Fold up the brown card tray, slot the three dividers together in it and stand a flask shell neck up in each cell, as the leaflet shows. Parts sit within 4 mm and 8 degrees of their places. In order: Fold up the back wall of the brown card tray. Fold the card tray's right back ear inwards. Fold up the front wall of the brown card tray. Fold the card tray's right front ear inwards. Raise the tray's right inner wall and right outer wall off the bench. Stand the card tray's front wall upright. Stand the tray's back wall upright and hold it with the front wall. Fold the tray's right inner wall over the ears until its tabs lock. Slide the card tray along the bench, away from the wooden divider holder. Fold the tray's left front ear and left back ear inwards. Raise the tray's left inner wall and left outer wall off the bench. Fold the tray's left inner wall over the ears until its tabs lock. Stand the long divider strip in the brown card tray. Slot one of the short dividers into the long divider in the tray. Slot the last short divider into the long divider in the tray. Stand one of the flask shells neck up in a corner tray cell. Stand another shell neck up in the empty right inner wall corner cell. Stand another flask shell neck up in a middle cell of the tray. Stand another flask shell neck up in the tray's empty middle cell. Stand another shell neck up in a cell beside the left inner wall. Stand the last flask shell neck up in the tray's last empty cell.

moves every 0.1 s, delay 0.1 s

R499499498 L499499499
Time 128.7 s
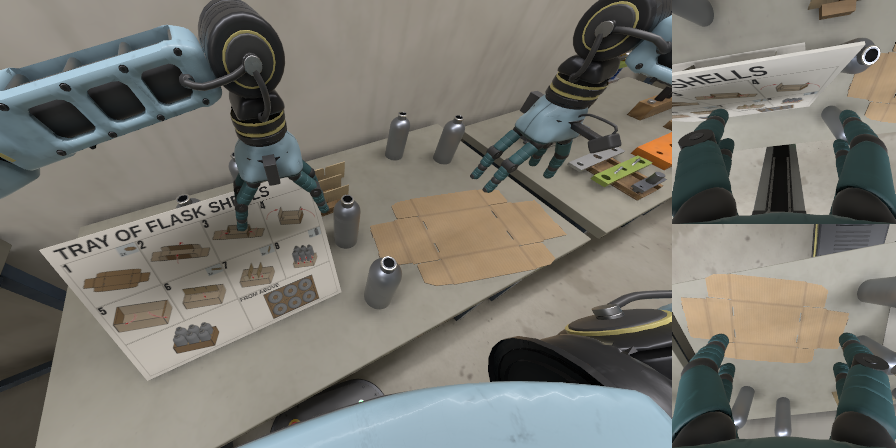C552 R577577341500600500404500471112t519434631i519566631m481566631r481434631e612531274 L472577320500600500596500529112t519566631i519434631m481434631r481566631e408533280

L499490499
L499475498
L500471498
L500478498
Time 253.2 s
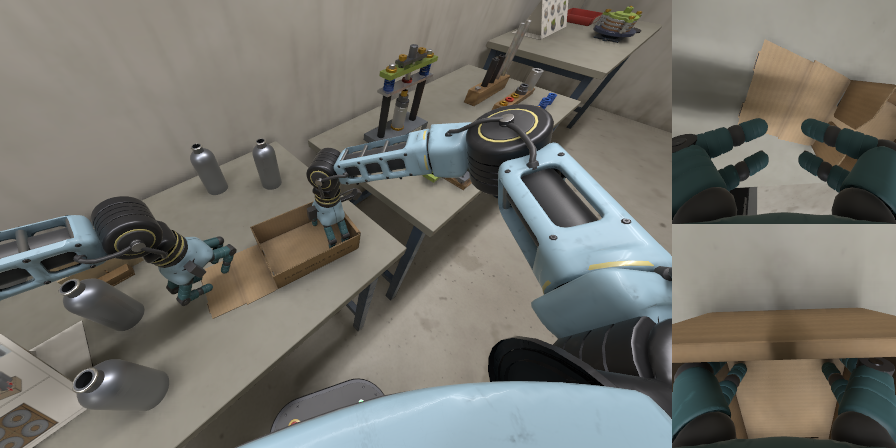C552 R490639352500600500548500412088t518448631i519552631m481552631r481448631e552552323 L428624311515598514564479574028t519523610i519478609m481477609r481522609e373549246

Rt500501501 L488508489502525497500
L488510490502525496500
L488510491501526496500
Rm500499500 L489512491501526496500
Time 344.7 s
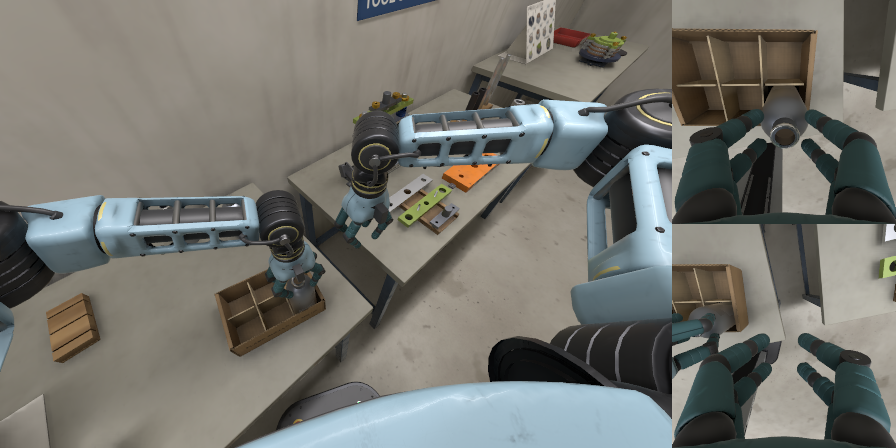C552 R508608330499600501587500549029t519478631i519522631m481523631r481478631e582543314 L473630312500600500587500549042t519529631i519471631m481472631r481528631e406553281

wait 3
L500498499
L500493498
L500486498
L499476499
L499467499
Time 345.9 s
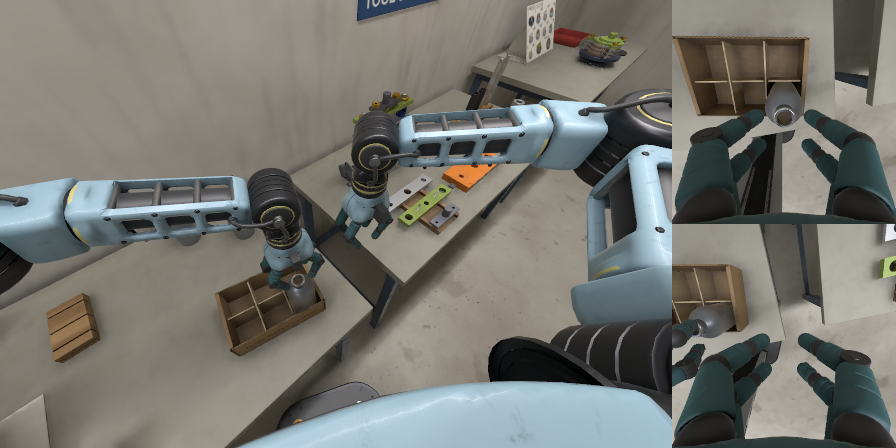C552 R508608330499600501587500549029t519478631i519522631m481523631r481478631e582543314 L473618312500600500587499549041t519528631i519471631m481472631r481529631e404548280

hold
hold
hold
B496498500
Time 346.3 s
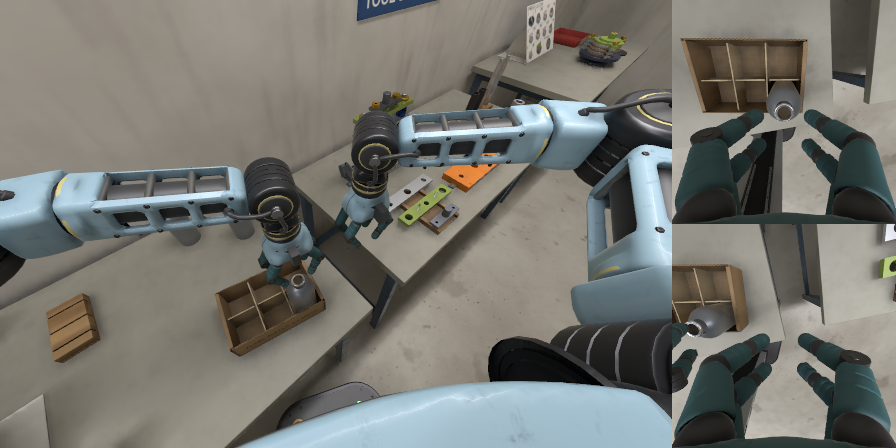C552 R508608330499600501587500549029t519478631i519522631m481523631r481478631e582543313 L473615312500600500587500549041t519528631i519471631m481472631r481529631e404546280

B487494501
B477491502
B476490502
B485494501
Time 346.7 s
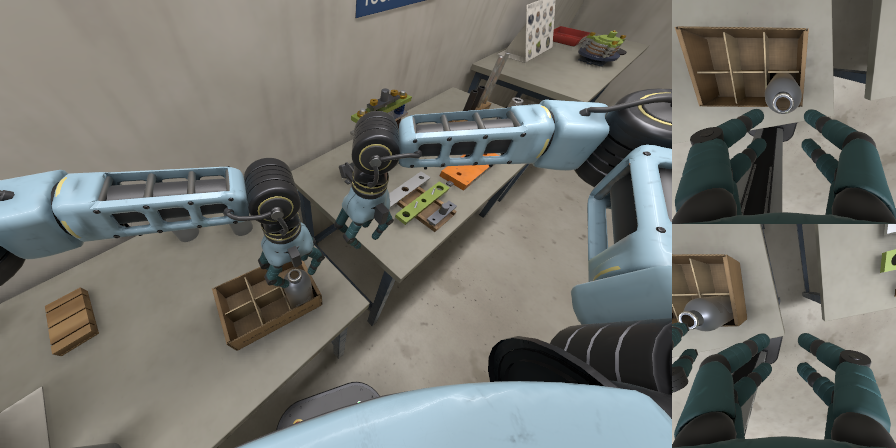C552 R508609329500600500587500549029t519478631i519522631m481523631r481478631e583543313 L473615311501600500587500549041t519528631i519471631m481472631r481529631e404546280

hold
hold
hold
hold
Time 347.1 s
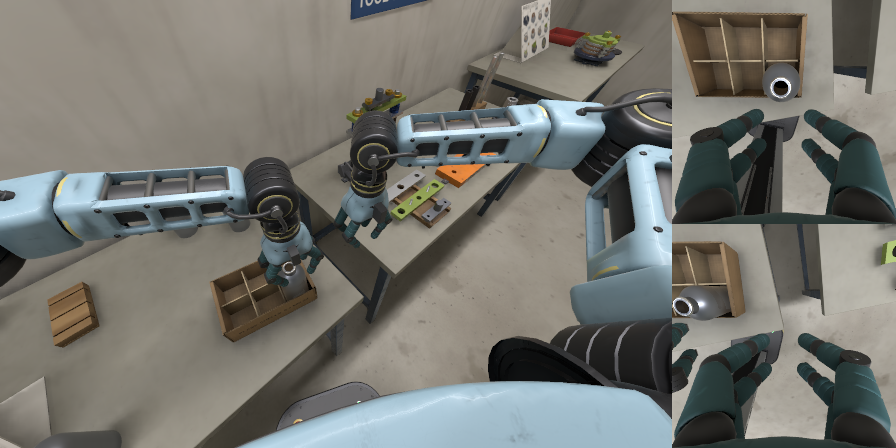C552 R508609330499600500587500549029t519478631i519522631m481523631r481478631e582543314 L473615312500600500587500549041t519528631i519471631m481472631r481529631e404546280

hold
hold
hold
hold
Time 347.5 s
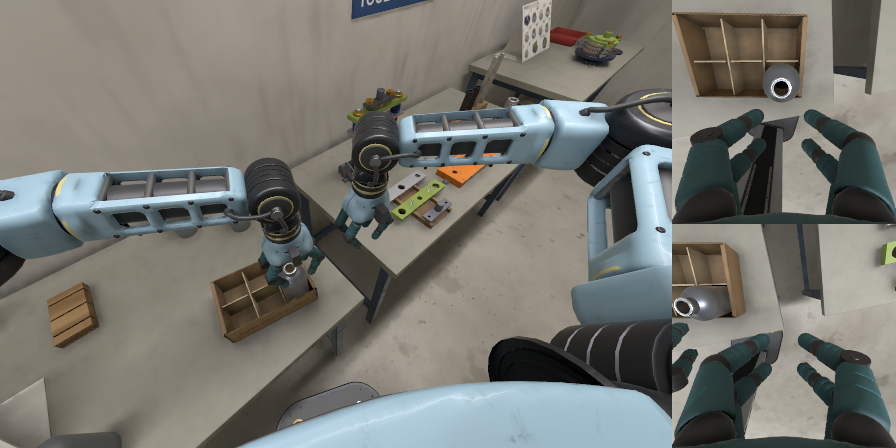C552 R508608330499600501587500549029t519478631i519522631m481523631r481478631e582543314 L473615312500600500587500549041t519528631i519471631m481472631r481529631e404546281

hold
hold
hold
hold
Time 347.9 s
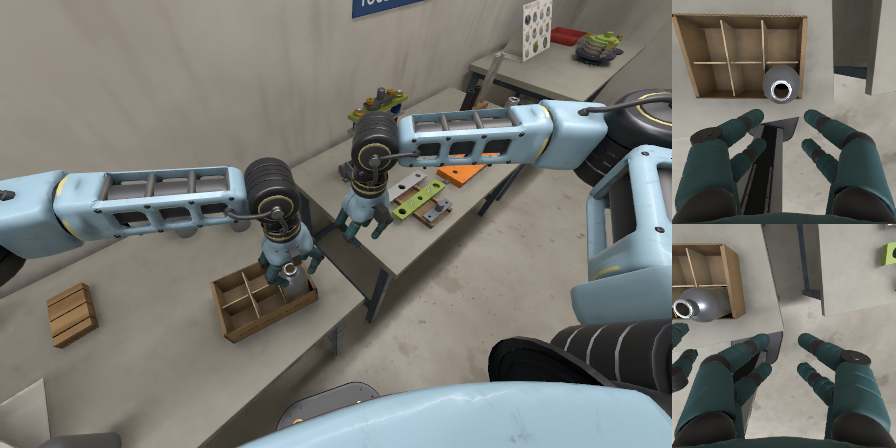C552 R508609330499600501587500549029t519478631i519522631m481523631r481478631e583543313 L473615312500600500587500549041t519528631i519471631m481472631r481529631e404546280

L482500496500498500500
L463501495500495500500
L440502491500491500500
L426502486500489500500
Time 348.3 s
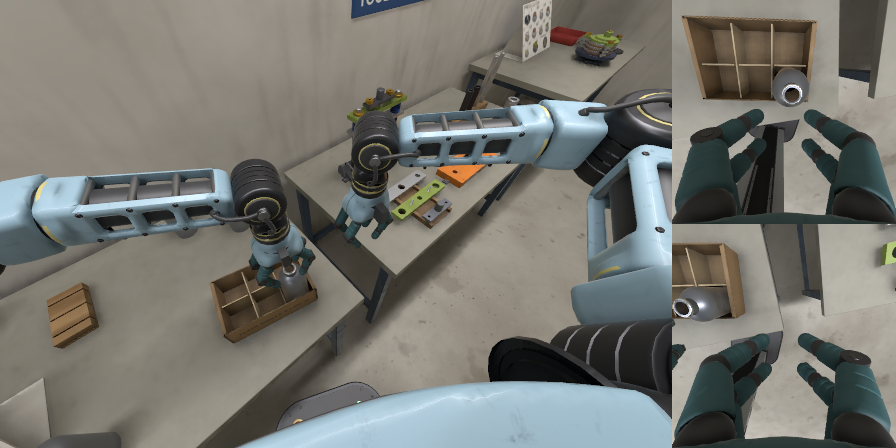C552 R508609330499600501587500549029t519478631i519522631m481523631r481478631e582543313 L466615311500600500586500551041t519528631i519471631m481472631r481529631e400546278

L418502480500487500500
L417502475500487500500
L418502470499487501500
L420502465499486501500e458502425
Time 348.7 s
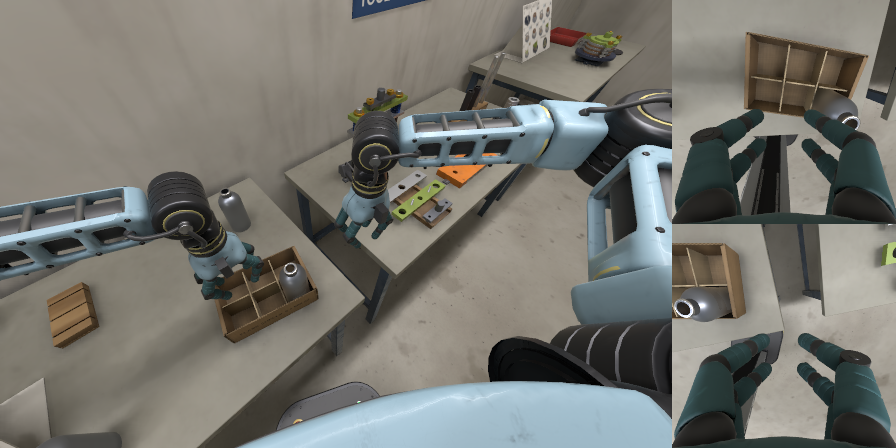C552 R508608330499600501587500549029t519478631i519522631m481523631r481478631e583543313 L441616305501600501578498563041t519528631i519471631m481472631r481529631e383547262

L423502459499486501500e465504419
L426503454499486501500
L430503448499486501500
L433503443499485501500
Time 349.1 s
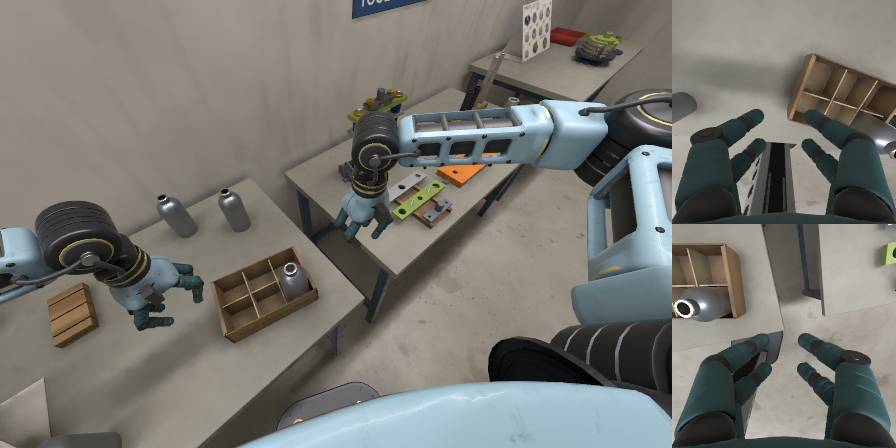C552 R508609330499600501587500549029t519478631i519522631m481523631r481478631e583543314 L416617292501600501567499574041t519528631i519471631m481472631r481529631e370549236

L438503438499485501500
L443503434499486501500
L448503430499486501500e529518405
L452503427499486501500e541518409
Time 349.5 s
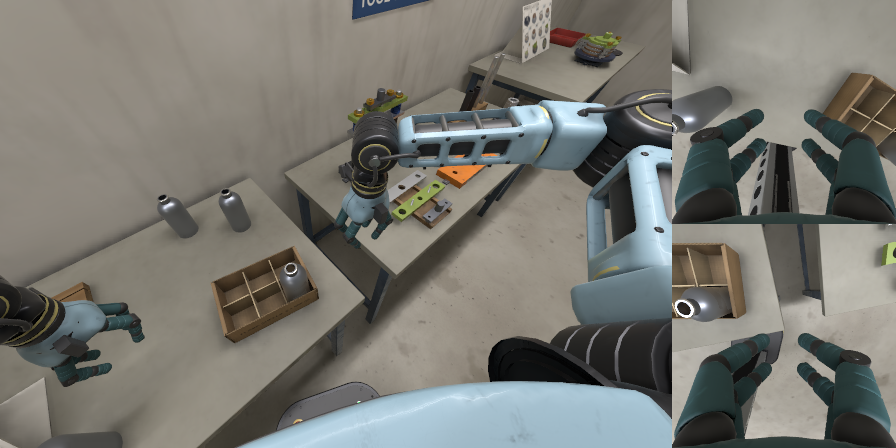C552 R508609330499600501587500549029t519478631i519522631m481523631r481478631e583543314 L396618273501600501554498584041t519528631i519471631m481472631r481529631e370553204

L457502424499486501500e552516414
L462502423498487501500e559512423
L470502430498489501500
L478502443498492501500
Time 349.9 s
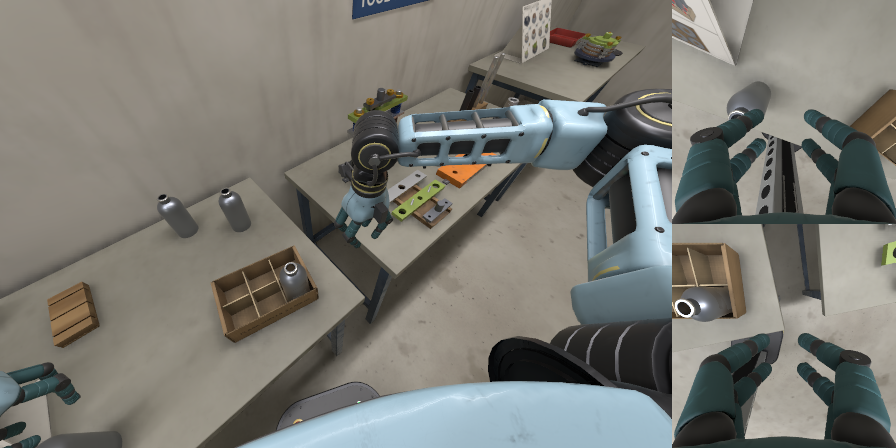C552 R508608330499600501587500549029t519478631i519522631m481523631r481478631e583543314 L382619250501600501541498591041t519528631i519471631m481472631r481529631e386558175

L487501463499495501500
hold
hold
hold
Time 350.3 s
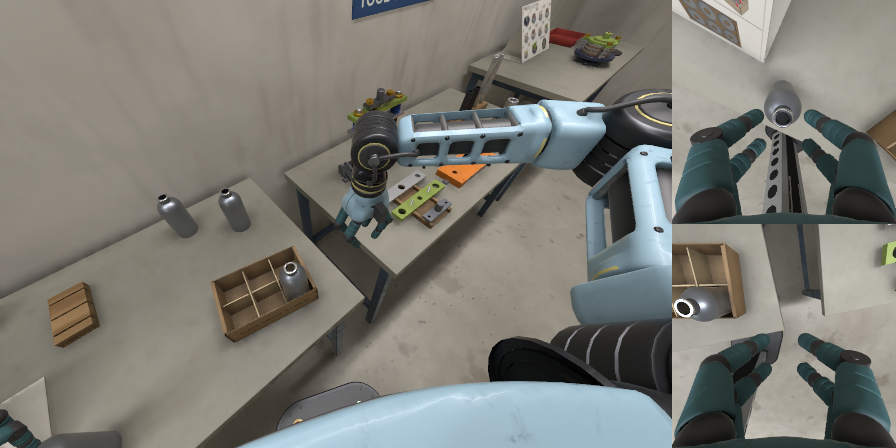C552 R508608330500600501587500549029t519478631i519522631m481523631r481478631e582543314 L378619238500600501536499593041t519528631i519471631m481472631r481529631e398559164

hold
hold
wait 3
L502500500
hold
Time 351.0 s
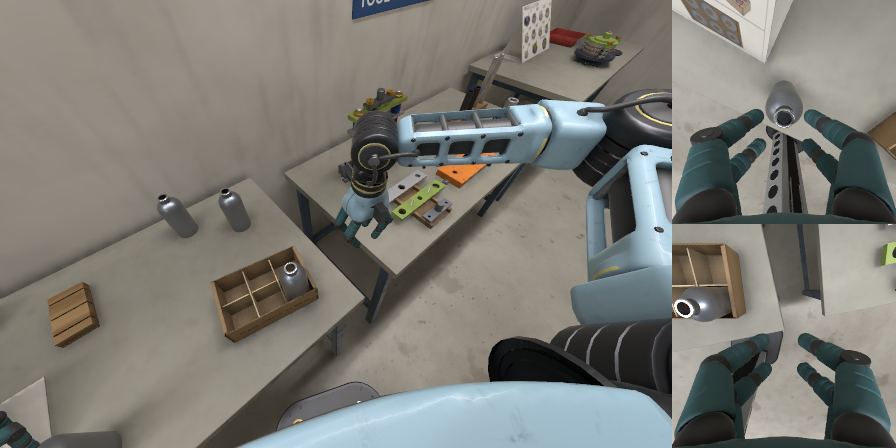C552 R508608330500600501587500549029t519478631i519522631m481523631r481478631e583543314 L378619238500600500536500593041t519528631i519471631m481472631r481529631e398559164

hold
L501499499
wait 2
L501508499t500495500i500505500m500505500r500495500
L501516499
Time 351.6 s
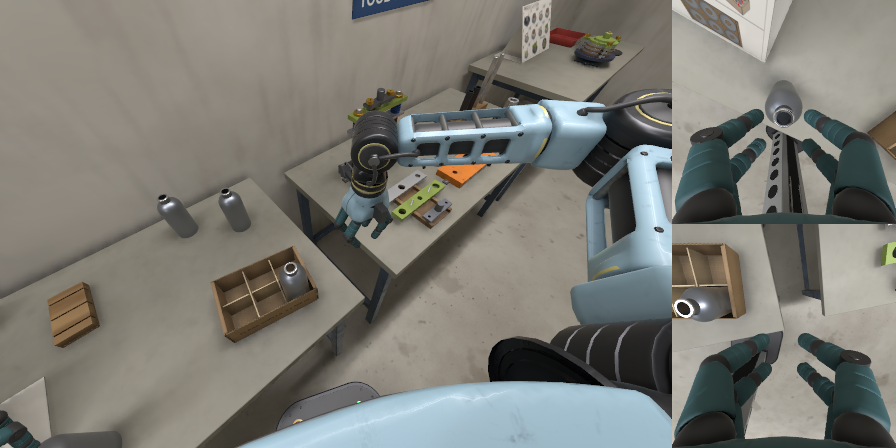C552 R508608330500600501587500549029t519478631i519522631m481523631r481478631e583543314 L378619238500600500536500593041t519528631i519471631m481472631r481529631e398559164

L501524499i500505500m500505500r500495500e497502503
L501527499t500495500i500505500m500505500r500495500
L501523499i500505500m500505500r500495500
L501517499t500496500i500505500m500505500r500495500
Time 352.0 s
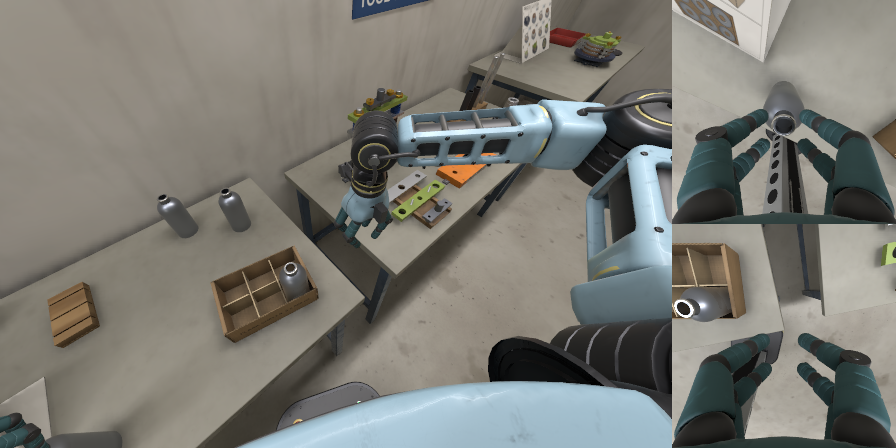C552 R508609330500600501587500549029t519478631i519522631m481523631r481478631e583543314 L378626238500600500536500593030t519523631i519477631m481477631r481523631e398559164

L501509499t500496500i500505500m500505500r500495500
Lt500496500i500505500m500505500r500495500
Lt500496500i500505500m500505500r500495500
Lt500496500i500505500m500505500r500495500
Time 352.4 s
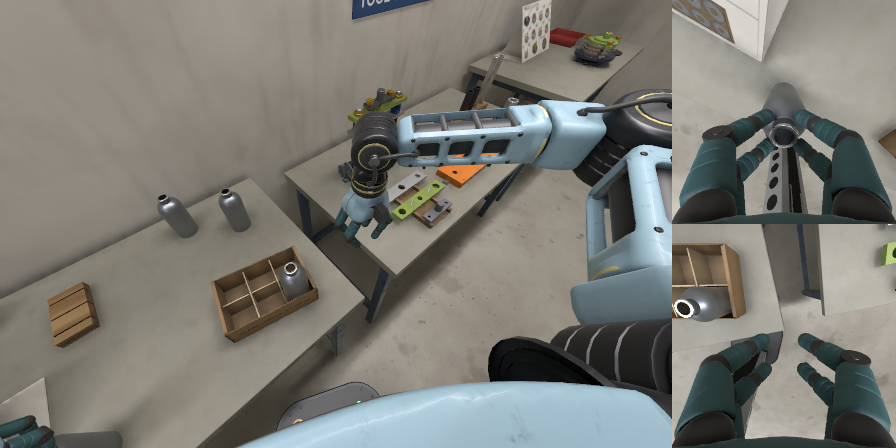C552 R508609330500600501587500549029t519478631i519522631m481523631r481478631e583543314 L378630238500600500536500593019t519518631i519482631m481483631r481517631e397559165

Lt500496500i500505500m500505500r500495500
Lt500496500i500505500m500505500r500495500
Lt500496500i500505500m500505500r500495500
Lt500496500i500505500m500505500r500495500
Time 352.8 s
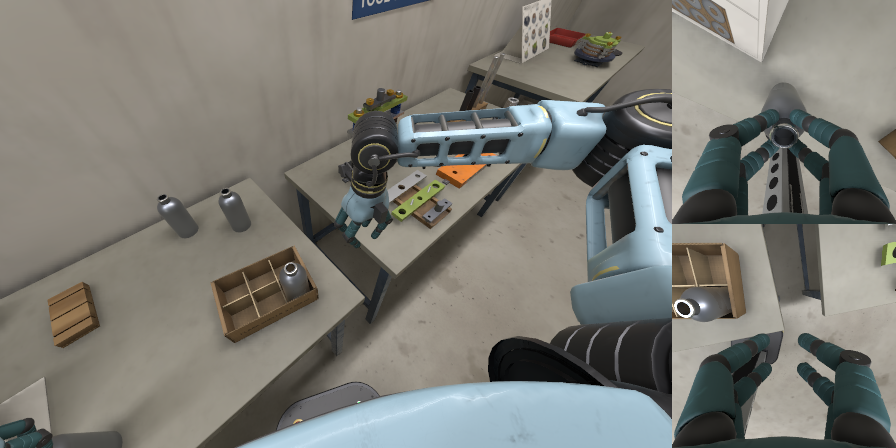C552 R508609330500600501587500549029t519478631i519522631m481523631r481478631e583543314 L378630238500600500536500593009t519513631i519488631m481488631r481512631e397559165

Lt500495500i500505500m500499500r500500499
Lt500495500i500505500m500499500r500501500
Lt500495500m500498500
Lt500498499i500504498m500505498r500495498
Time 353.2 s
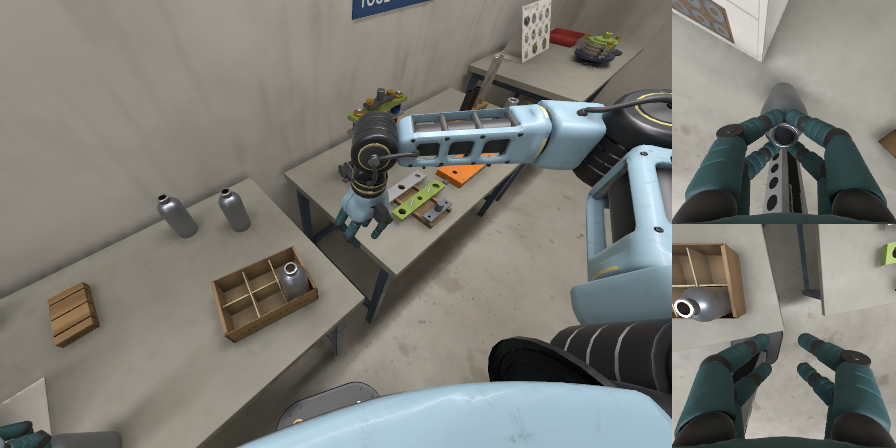C552 R508609330500600501587500549029t519478631i519522631m481523631r481478631e583543314 L378630238500600500536500593000t519508631i519493632m481490631r481510631e397559165

Lt500496497i500509495m500510496r500490496
Lm500511496r500489496
L501496500t500495498i500509496
L501491500
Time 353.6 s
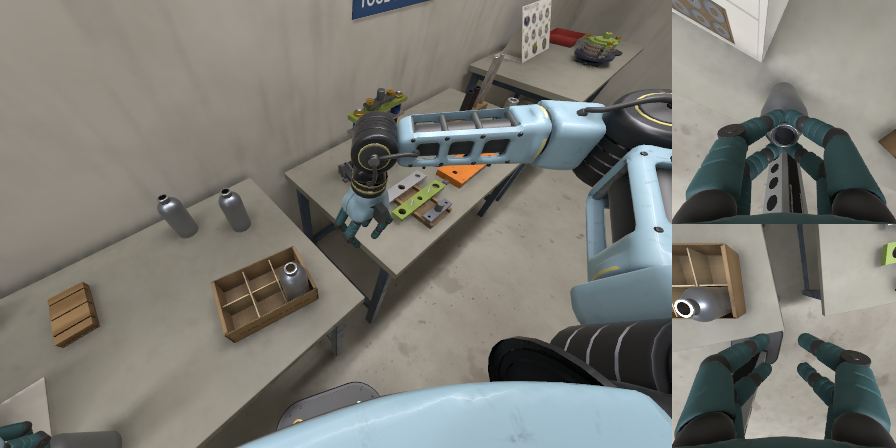C552 R508609330500600501587500549029t519478631i519522631m481523631r481478631e583543314 L378630238500600500536500593000t519507630i519494631m481494630r481507630e397559165

L505480510
L513467527i500509496m500508497r500492497e480504517
L523461548500500500500t500494497i500511495m500509496r500490496e461504535
L532465563i500512494m500510495r500489495e447502556
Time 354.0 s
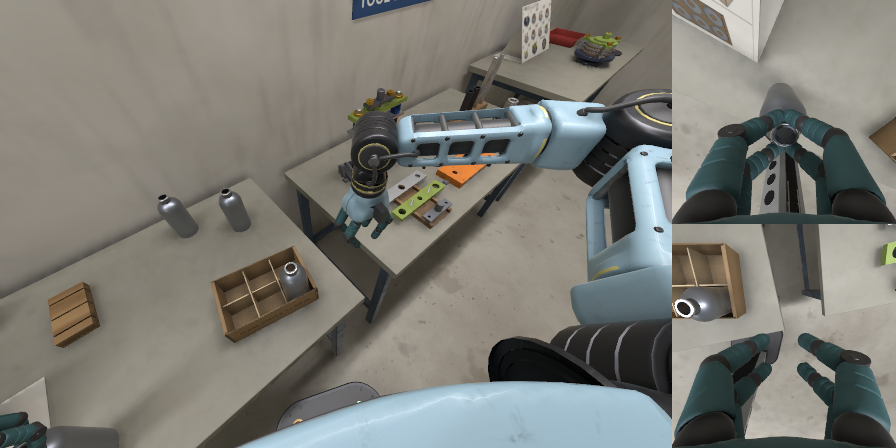C552 R508608330500600501587500549029t519478631i519522631m481523631r481478631e583543315 L380624243500600500536500593000t519506631i519494631m481494630r481507630e395559167

L538472571t500493497i500513494m500511495r500488495
L541478574
L545480574t499492496i500514493m500512494r500487494
L548480573i500515492m500513493r500486493
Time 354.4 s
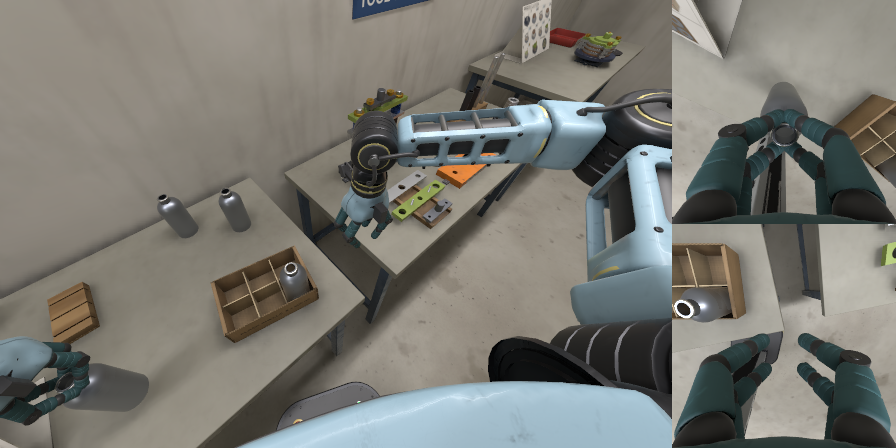C552 R508609330500600501587500549029t519478631i519522631m481523631r481478631e583543314 L391615265499600500536501593000t519506630i519494631m481494630r481506631e378558187

L552480571t499491496i500516492m500514493r500485492
L554480569t500491496
L556480567501500499500e506473597
L558481566
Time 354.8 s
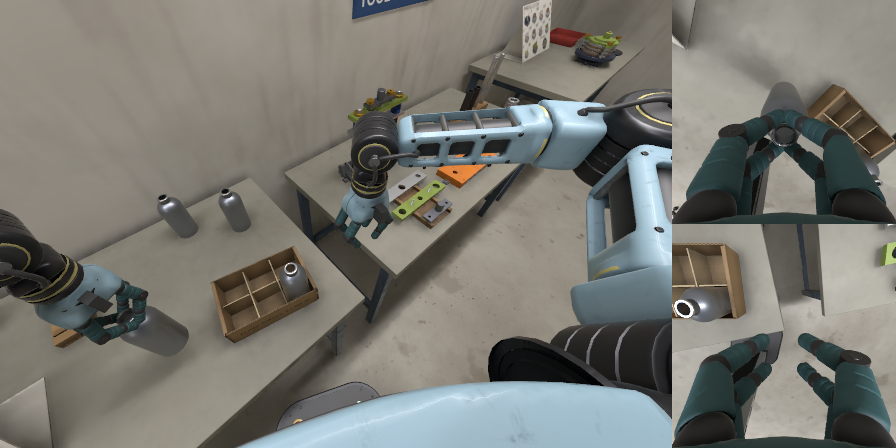C552 R508609330500600501587500549029t519478631i519522631m481523631r481478631e583543314 L407609288499600499536501593000t519506630i519495631m481494630r481506630e368549219

L560480564
L563480562
L565480559
L567481557
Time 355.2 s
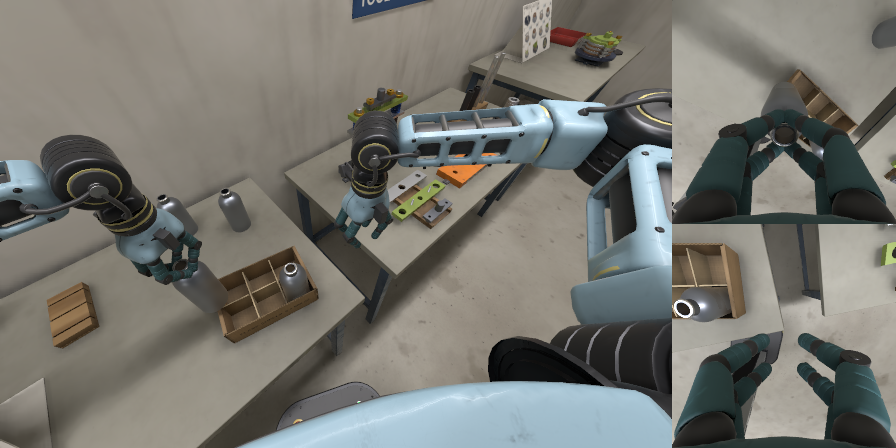C552 R508608330500600501587500549029t519478631i519522631m481523631r481478631e583543314 L425602309499600499536501593000t519506630i519495631m481495630r481506630e375542248

L569481555
L570481553e563489559
L564485546
L551494535
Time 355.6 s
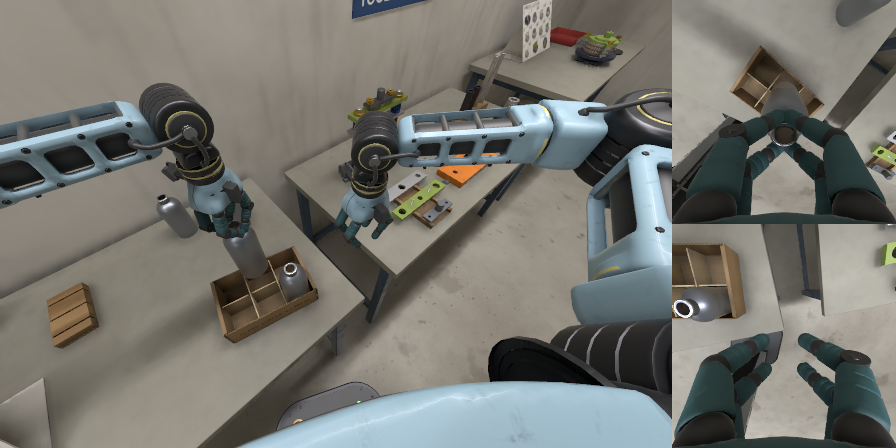C552 R508608330500600501587500549029t519478631i519522631m481523631r481478631e583543313 L447596327499600498536502593000t519506630i519495631m481495630r481506630e392538270

L534500522
hold
L505501504
hold
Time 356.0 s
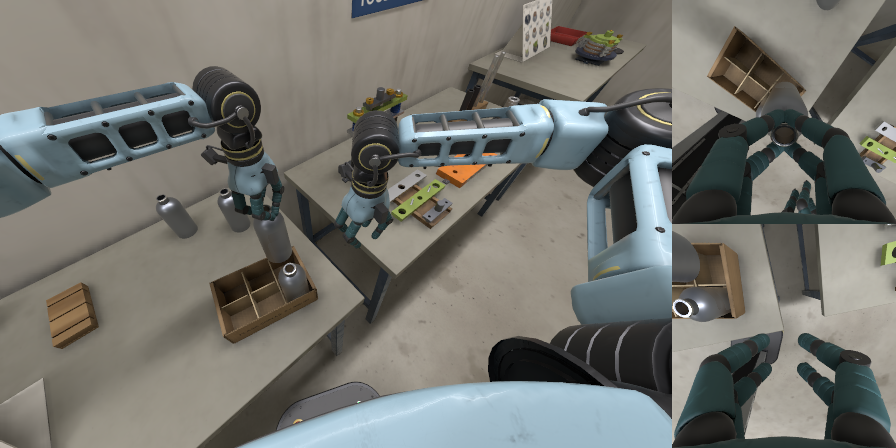C552 R508608330499600501587500549029t519478631i519522631m481523631r481478631e582543313 L458596334500600499536501593000t519506630i519495631m481495630r481506630e405537279

hold
hold
hold
hold
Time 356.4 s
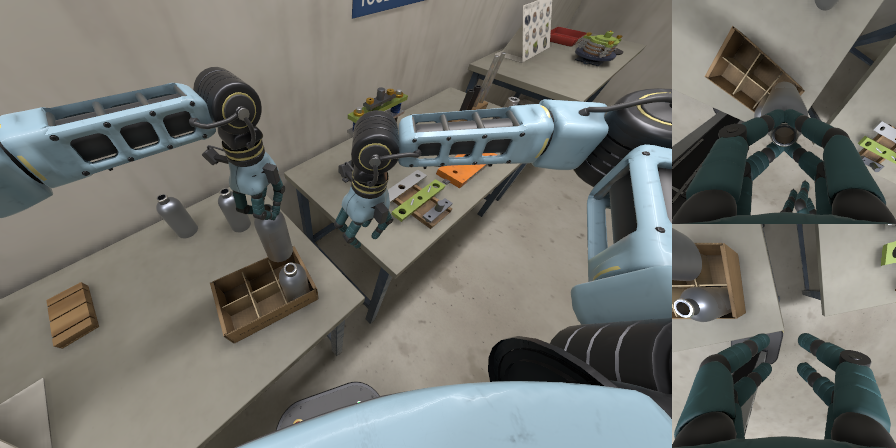C552 R508608330499600501587500549029t519478631i519522631m481523631r481478631e583543313 L458596335500600500536500593000t519506630i519495631m481495630r481506630e405537279

hold
L498499498
hold
L498499498
hold
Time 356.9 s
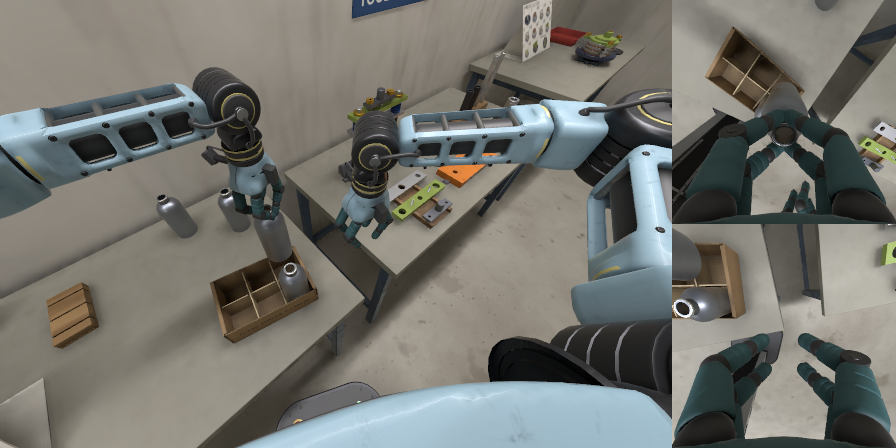C552 R508608330499600501587500549029t519478631i519522631m481523631r481478631e583543313 L458596334500600500536500593000t519506630i519495631m481495630r481506630e405537279

hold
hold
L501511497
L501524496
L501535496
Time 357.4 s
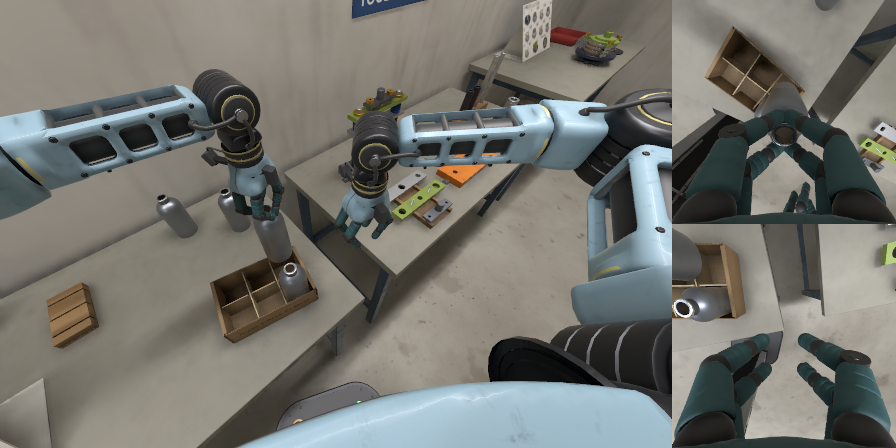C552 R508608330499600501587500549029t519478631i519522631m481523631r481478631e583543313 L458598334500600500536500593000t519506630i519495631m481495630r481506630e405538279

L500537497500500500500
L500531498
L500524499
L501514502
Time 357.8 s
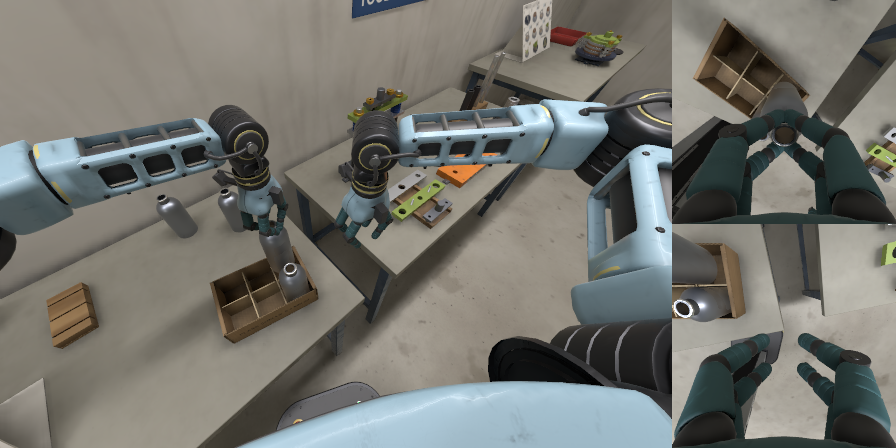C552 R508608330499600501587500549029t519478631i519522631m481523631r481478631e583543313 L458610334500600500536500593000t519506630i519495631m481495630r481506630e405544280

L502507505
L502503505
L501502503
L500504500
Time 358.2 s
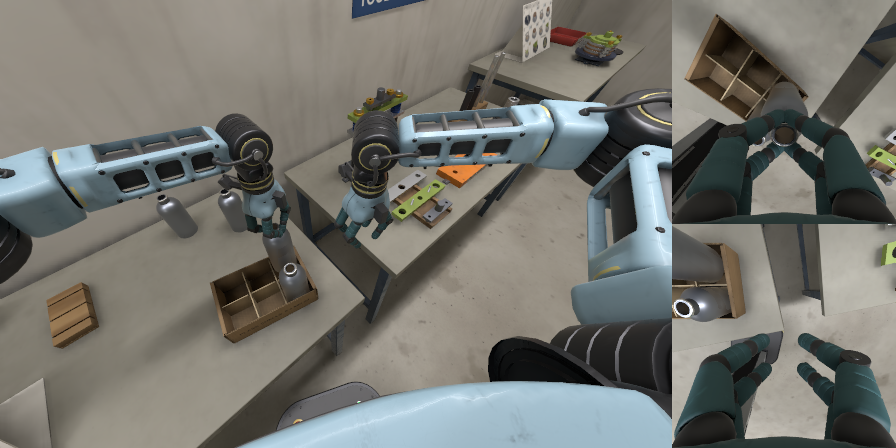C552 R508608330499600501587500549029t519478631i519522631m481523631r481478631e583543313 L459612335500600500536500593000t519506630i519495631m481495630r481506630e406545281

L499508498
L499518497
L499528496
L499535496
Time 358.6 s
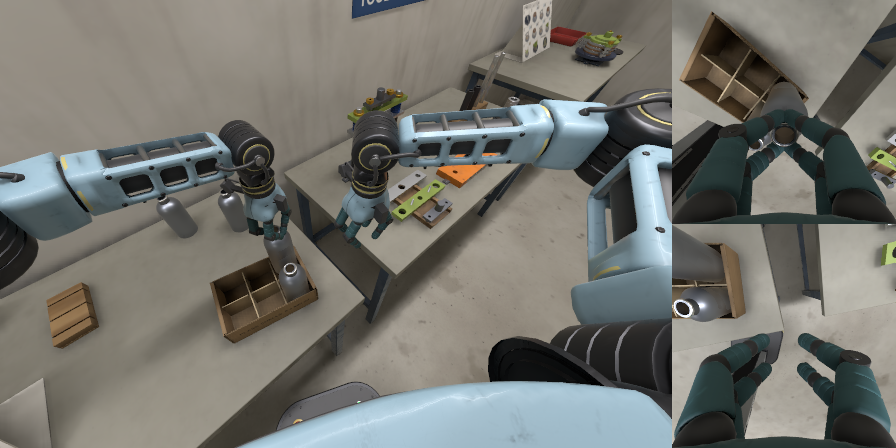C552 R508608330499600501587500549029t519478631i519522631m481523631r481478631e583543313 L459616335500600500536500593000t519506630i519495631m481495630r481506630e406546281

L499536496
L499529497
L499520498
L500511498
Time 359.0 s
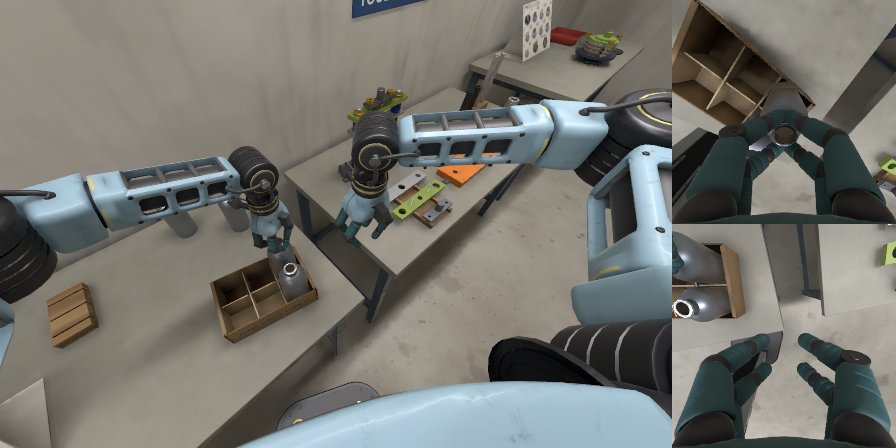C552 R508608330499600501587500549029t519478631i519522631m481523631r481478631e583543313 L459627335500600499536501593000t519506630i519495631m481495630r481506630e407552281

hold
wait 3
L499501499t500494497i500512493m500511494r500489494
Lt500505500i500499498m500498499r500502499
Lt500518501i500483500m500483501r500517500
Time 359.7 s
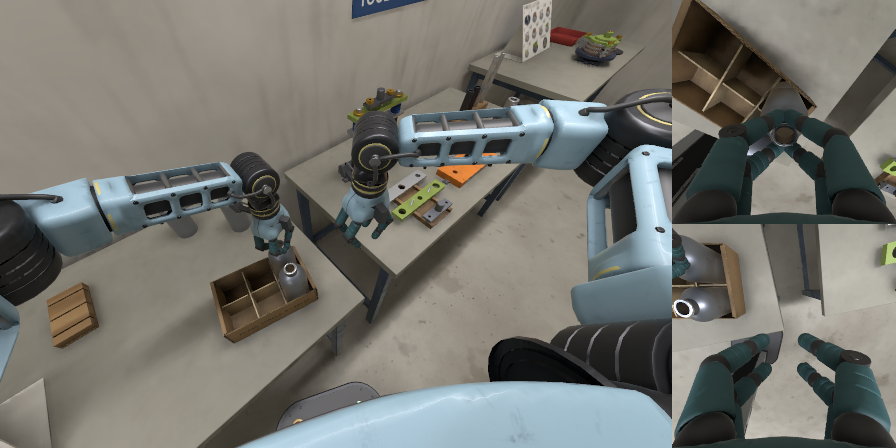C552 R508608330499600501587500549029t519478631i519522631m481523631r481478631e582543313 L459629335500600500536500593000t519506630i519495631m481494630r481506630e407553282

Lt499522501i500477501m500478501r500522501
Li500475501m500478501r500522501
Lt500508500i500486500m500487500r500512500
Li500495500m500495500r500504500
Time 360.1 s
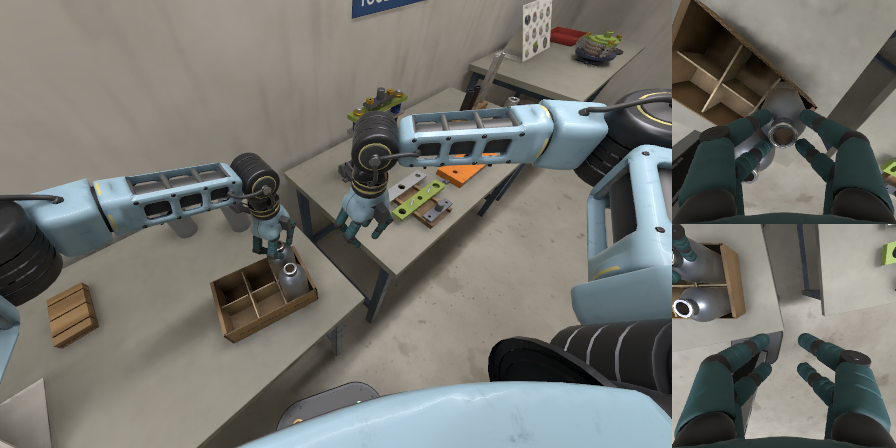C552 R508608330499600501587500549029t519478631i519522631m481523631r481478631e583543313 L459630335500600500536500593034t518526631i519476631m481476631r481524631e407553282

hold
Li500501500
Li500501500
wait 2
L500496499
L500491499
L500481499
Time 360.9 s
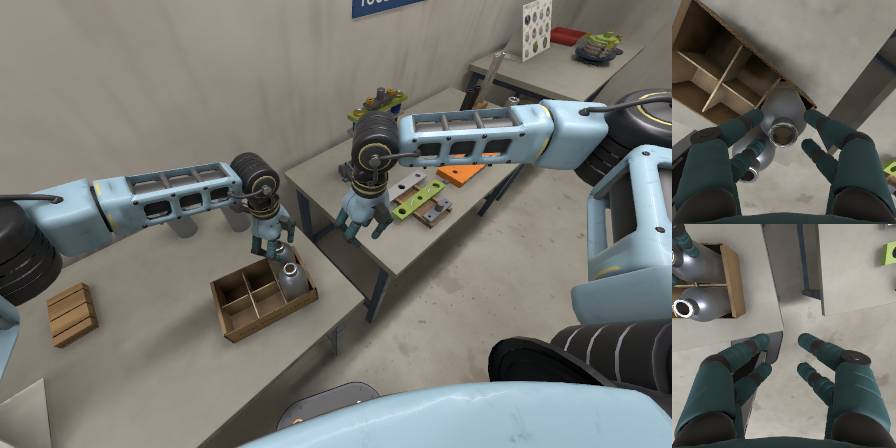C552 R508608330499600501587500549029t519478631i519522631m481523631r481478631e583543313 L459629335500600500536500593041t519528631i519471631m481471631r481528631e407553282

L499471499
L499464499
L500464498
L500471498
